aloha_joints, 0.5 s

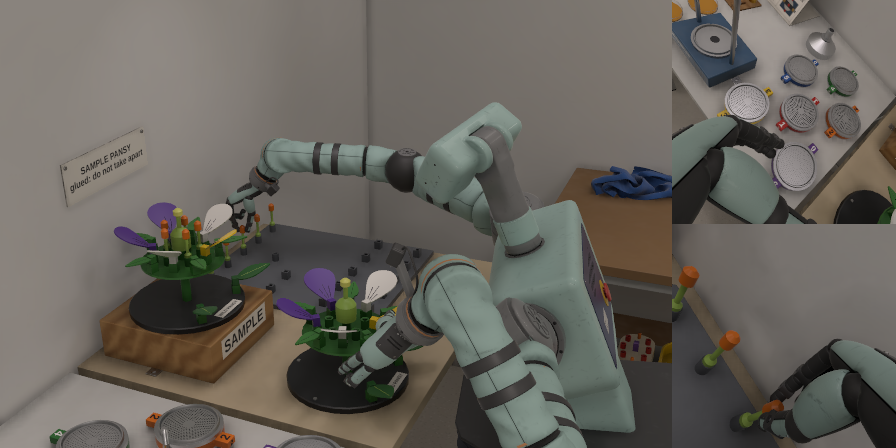R joints 105 65 -77 44 114 -64 17, 780 -405 842, 0 0 -100, 100 5 0, 3, tips 13 28 105, 13 50 106, 5 37 62. L joints 159 147 -77 134 -99 123 -108, 329 352 1038, 36 -80 -48, -52 -60 62, 81, tips 13 10 103, 18 -89 104, 3 -89 105. Torso joints 75. Base. Camera 119 1372 1680, 22 -89 -41, -97 -23 -3
[2.781, 2.566, -1.347, 2.335, -1.729, 2.145, -1.892, 1.00, 0.013, 0.010, 0.103, 0.018, -0.089, 0.104, 0.003, -0.089, 0.105, 1.834, 1.129, -1.340, 0.765, 1.994, -1.124, 0.304, 0.04, 0.013, 0.028, 0.105, 0.013, 0.050, 0.106, 0.005, 0.037, 0.062, 0.075, 0.000, 0.000, 0.000]

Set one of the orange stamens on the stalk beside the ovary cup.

[2.781, 2.566, -1.346, 2.335, -1.729, 2.146, -1.892, 1.00, 0.013, 0.010, 0.103, 0.018, -0.089, 0.104, 0.003, -0.089, 0.105, 1.890, 1.122, -1.319, 0.726, 2.016, -1.212, 0.304, 0.00, 0.014, 0.032, 0.103, 0.014, 0.046, 0.104, 0.005, 0.037, 0.057, 0.075, 0.000, 0.000, 0.000]
